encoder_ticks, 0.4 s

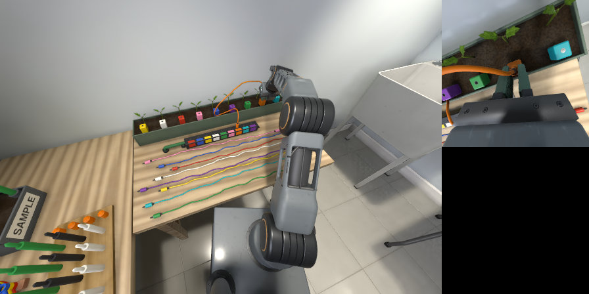R joints 7 41 66 12 43 -22, 718 -58 132, 52 7 -85, 14 -99 0, 13. Torso joints 343. Base. Head 1 53. Camera 13 168 603, 60 1 -80, 2 -100 0
2131,2519,2799,2183,2532,1798,13,343,0,0,2048,2059,2650

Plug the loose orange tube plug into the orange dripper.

2130,2544,2784,2173,2549,1807,0,343,0,0,2048,2059,2650
